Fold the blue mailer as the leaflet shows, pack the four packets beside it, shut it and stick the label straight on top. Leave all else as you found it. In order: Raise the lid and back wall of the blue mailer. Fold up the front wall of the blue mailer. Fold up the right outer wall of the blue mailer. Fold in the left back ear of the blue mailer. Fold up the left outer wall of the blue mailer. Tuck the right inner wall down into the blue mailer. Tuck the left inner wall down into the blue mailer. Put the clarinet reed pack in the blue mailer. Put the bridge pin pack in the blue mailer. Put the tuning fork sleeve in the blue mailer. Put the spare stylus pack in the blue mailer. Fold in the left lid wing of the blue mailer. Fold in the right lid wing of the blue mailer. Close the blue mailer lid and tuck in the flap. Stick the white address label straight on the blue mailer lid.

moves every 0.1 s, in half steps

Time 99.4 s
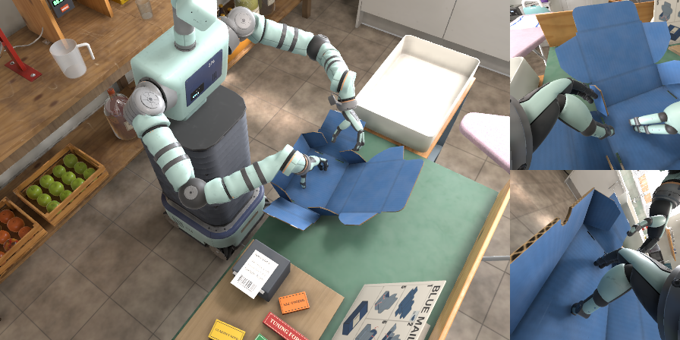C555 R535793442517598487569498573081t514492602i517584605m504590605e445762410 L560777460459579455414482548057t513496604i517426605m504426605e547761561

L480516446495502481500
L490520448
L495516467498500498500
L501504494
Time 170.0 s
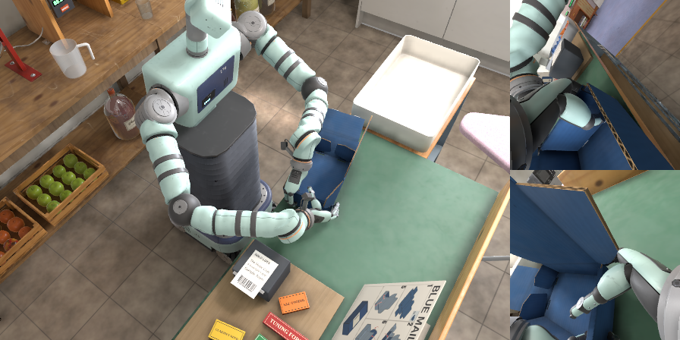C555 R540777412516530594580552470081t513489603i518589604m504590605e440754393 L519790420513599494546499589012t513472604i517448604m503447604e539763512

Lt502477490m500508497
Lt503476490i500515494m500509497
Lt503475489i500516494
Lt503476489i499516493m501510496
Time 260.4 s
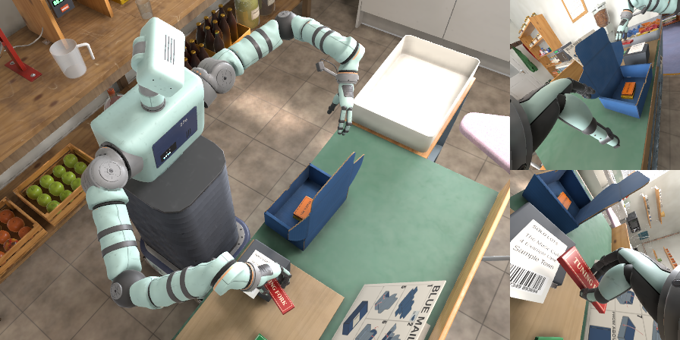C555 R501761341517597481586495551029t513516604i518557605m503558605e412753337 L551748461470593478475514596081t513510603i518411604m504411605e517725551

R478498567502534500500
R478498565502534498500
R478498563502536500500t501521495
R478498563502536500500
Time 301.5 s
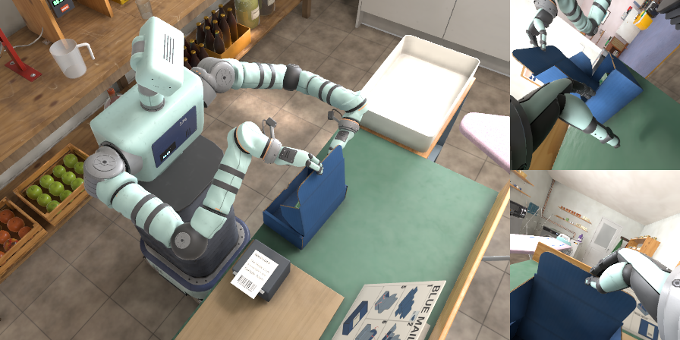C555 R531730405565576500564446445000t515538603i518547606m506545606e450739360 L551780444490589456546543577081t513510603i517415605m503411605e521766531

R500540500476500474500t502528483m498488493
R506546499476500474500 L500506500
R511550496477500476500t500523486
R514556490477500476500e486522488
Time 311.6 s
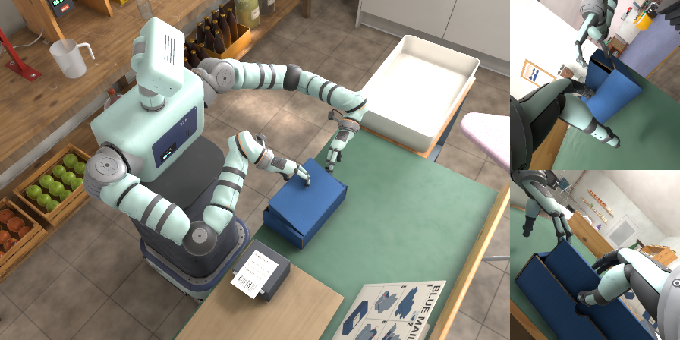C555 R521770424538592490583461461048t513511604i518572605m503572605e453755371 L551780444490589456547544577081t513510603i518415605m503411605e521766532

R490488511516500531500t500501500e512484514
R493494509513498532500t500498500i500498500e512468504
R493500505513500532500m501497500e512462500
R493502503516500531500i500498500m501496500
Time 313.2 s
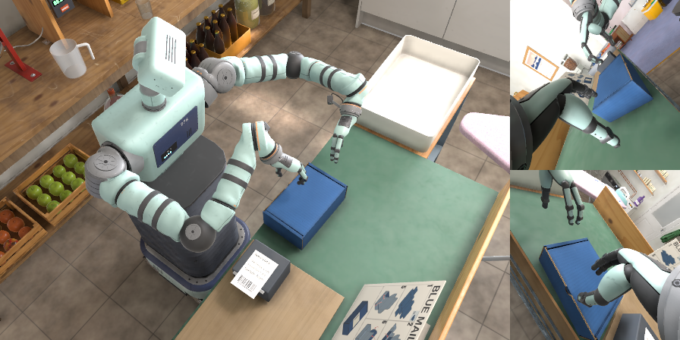C555 R514760420500600506595501470048t513509604i518570605m504570605e453740365 L553767448493593463534537586081t513510603i518417606m503411605e523755537

R474446447489474478500 L495454503519472509500
R475446450489474478500 L497454506519472509500
R478454456489478482500 L497454506519472509500
R485474476493488491500 L497452506519474509500
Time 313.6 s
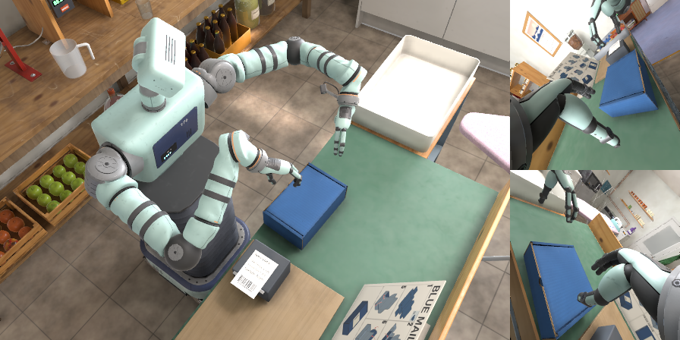C555 R510748409516599499598484490048t513509604i518570605m504570605e444742355 L553758450492597476512525596081t513510603i518411604m503411605e524742541

L497458506517476507500
R498498500 L497476504510486503500
hold
hold
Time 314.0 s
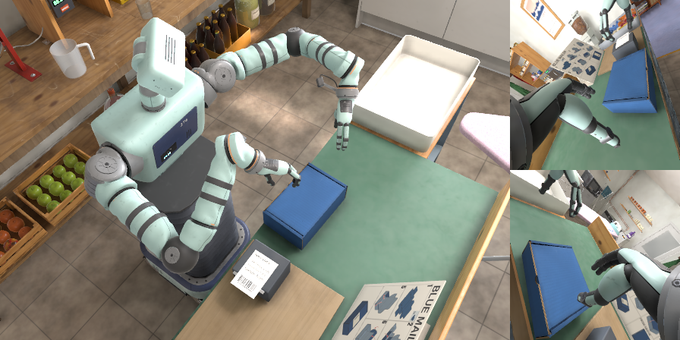C555 R509748408517599498598483491048t513509604i518570605m504570605e444742354 L552752451491598483500517599081t513510603i518411604m503411605e524735541

hold
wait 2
L494498499
L494498497
hold
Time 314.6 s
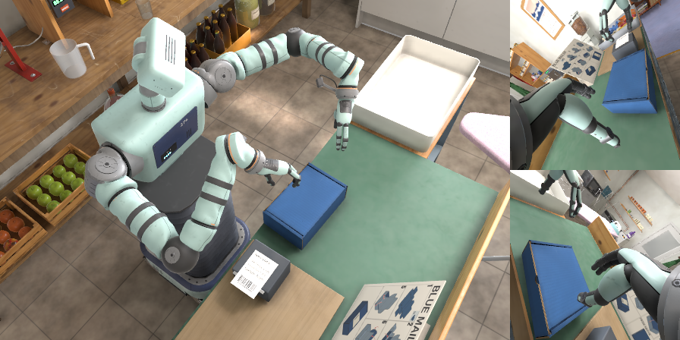C555 R509748408517599498598483491048t513509604i518570605m504570605e444742354 L552753450491598483500517598081t513510603i518411604m503411605e524736541

L496496499
hold
hold
B503494500
B508481501
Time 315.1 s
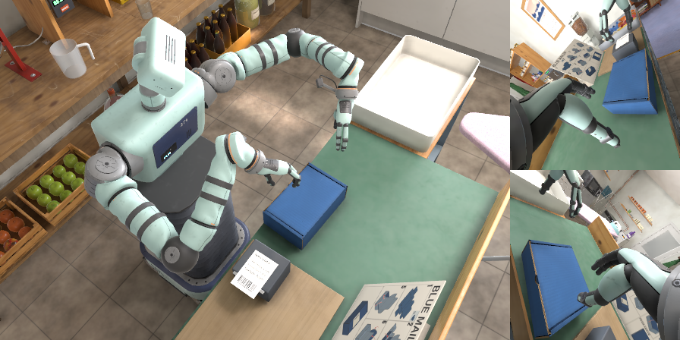C555 R509748407517599498598483491048t513509604i518570605m504570605e443742353 L552752450491598482500518598081t513510603i518411604m503411605e524735540

B513469503
B516463503
B515466502
B510477502
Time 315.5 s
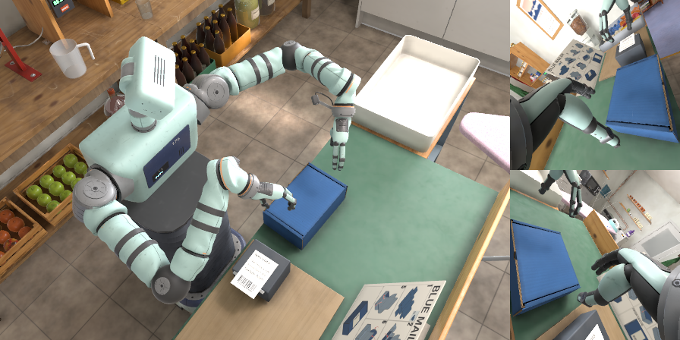C555 R505748388517599500598483492048t513509604i518570605m504570605e440742337 L547752431492598484499516599081t513510603i518411604m503411605e520736525

hold
hold
hold
hold
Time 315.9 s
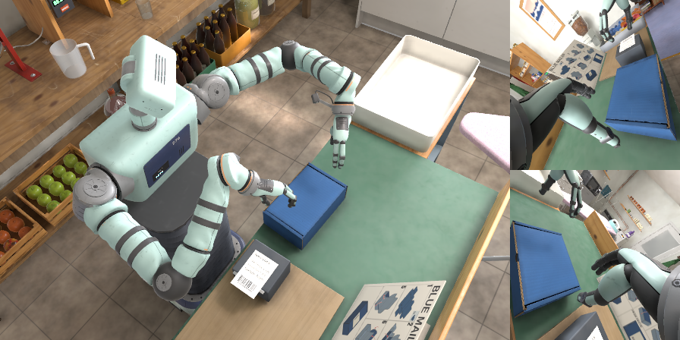C555 R506747392517599498598483492048t513509604i518570605m504570605e441742336 L548752435491598482499518598081t513510603i518411604m503411605e519735524

hold
hold
hold
hold
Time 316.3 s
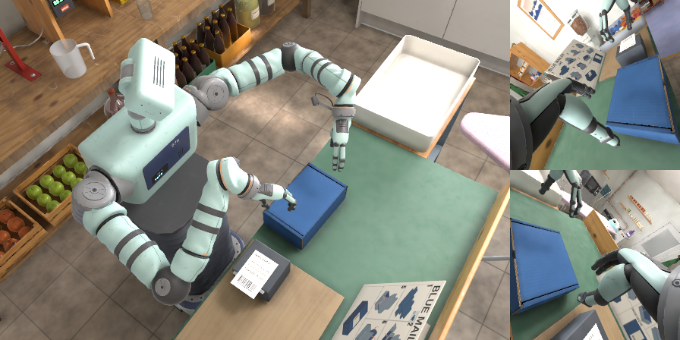C555 R506748390517599499598483492048t513509604i518570605m504570605e440742336 L548752433492598483499517599081t513510603i518411604m503411605e519736524

R483496479503488492500t500502500i500498500m500498500 L489488506503486507500t500499501i500502501m500501500
R465498448506476485500t500505500i500495500m500493500 L477478505506474511500t500493501i500507501m500507500
R457498435509472483500t500505500i500495500m500495500 L471474502508470513500t500488501i500512501m500512500
R459498437509472483500t500505500i500495500m500495500e424570470 L473474502508468513500t500488501i500512500m500512500
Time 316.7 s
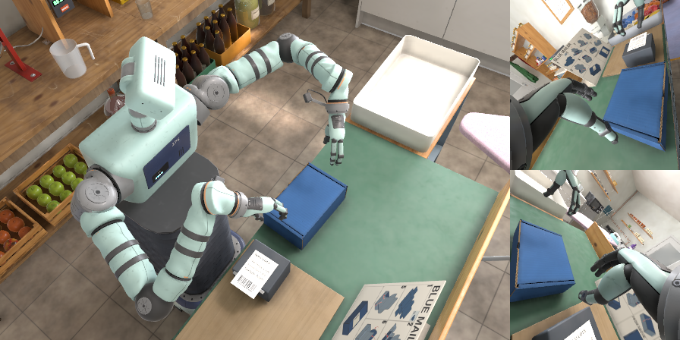C555 R499748380527596507596473508039t513513604i518566605m504565605e429752328 L544749434486598485479512597070t513503604i518421606m503420605e517729527

R463498440507472483500t500504500i500495500m500495500e424568480 L475476506508468513500i500510500m500512500
R466498442507472483500t500504500i500495500e425560487 L476476509508470515500t500494499i500510500m500512500
R466498444507472483500t500503500i500496500e429554491 L478476509508470515500t500496498i500504500m500507500
R464500442508472485500t500503500i500498500e434548498 L479478507506472513500t500492499i500504500m500505500
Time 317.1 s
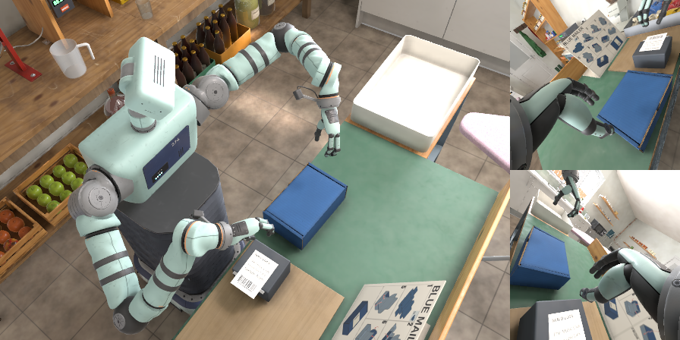C555 R492748367536591519588460526030t513517604i518560605m504560605e412765325 L539744436479597487456502590050t513494605i518431606m503432605e514721529

R463504440508472485500t501512498i500492499m500496499e439544503 L483486504505482507500t499500500i500501500m500501500
R463506440507472483500t500501500i500499500m500499500e446540508 L492492501502494502500t500496500i500505499m500504499
R465510440507470483500t500508498i500494499m500497499e456538512 Lt500496500i500503500m500502500
R466514442506470485500t499495501i500504501m500502501e466530511 Lt500496500i500501500m500501500
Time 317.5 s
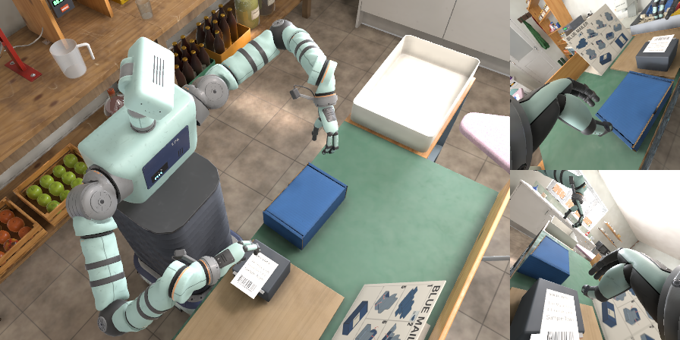C555 R485749354542584533574447541020t513524603i518555605m504558605e399774326 L537743436477597487451500587042t513489605i518435605m503435605e513718530

R466516442508472485500e474524510 Lt500492500i500504500m500503500
R466514442508472485500e481516507 Lt500499500i500501500m500501500
R464512442506470485500m500501500e490506502 Lt500499500i500499500m500499500
R464512442506470485500 Li500498500m500499500
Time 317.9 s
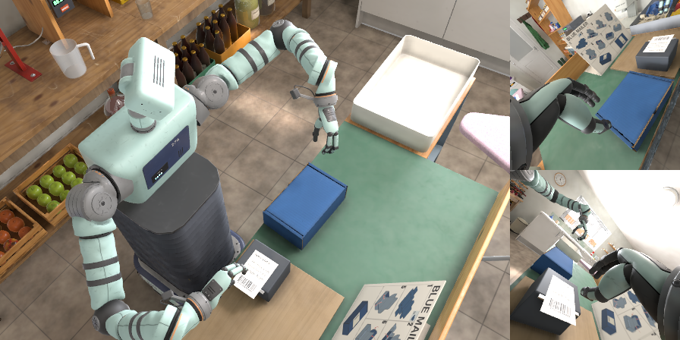C555 R477752341544577547556436552028t512519604i518560606m504560606e394778328 L537743436477597487451500587039t513486605i518435605m503435605e513719530

R466514442506470485500 Lt500501500m500499500
R470512447506472485500
R480506469503484490500
R493500491500494498500
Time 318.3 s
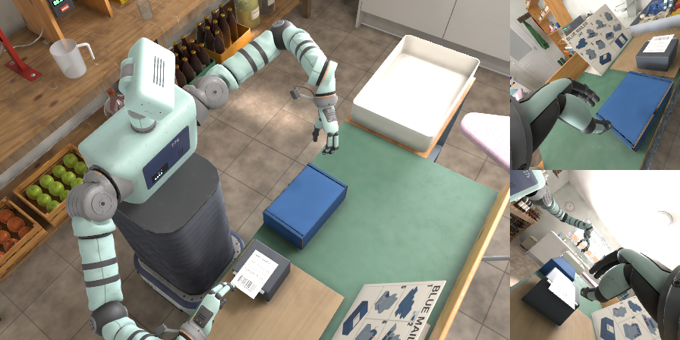C555 R472755332543570557542429556028t512519604i518560606m504560605e393777326 L537743435477597487451500587040t513487605i518435605m503435605e513719530

hold
hold
hold
hold
R499498504 L500498502
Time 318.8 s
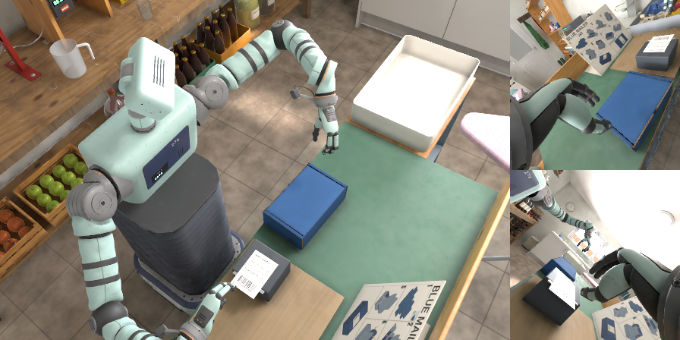C555 R472755332542571557542429557028t512519604i518560606m504560605e393776326 L537743436477597487451500587040t513487605i518435605m503435605e513719530

hold
hold
R498498502
hold
hold
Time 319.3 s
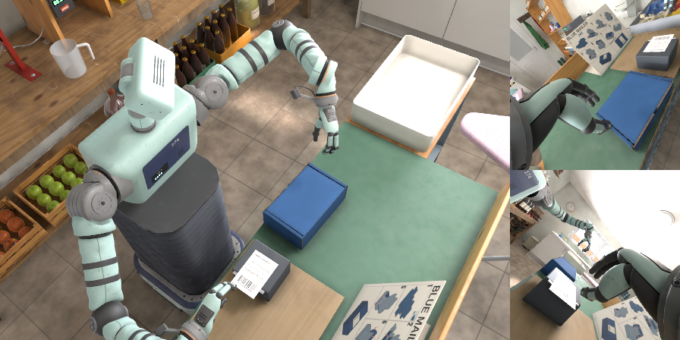C555 R472755333542571557542429557028t512519604i518560606m504560605e393776326 L538743436477597487451500587040t513487605i518435605m503435605e513719530

R503534507
R508570513
R513576522
R518566529
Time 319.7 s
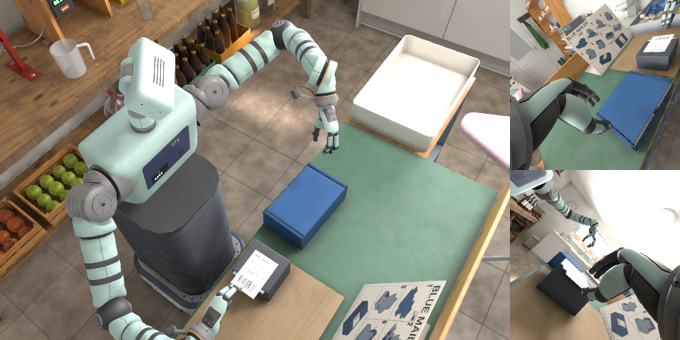C555 R475769336542571557542429557028t512519604i518560606m504560605e393783331 L538743436477597487451500587040t513487605i518435605m503435605e513719530

R522538532
R521516534
R524508530e524516518
R525506524
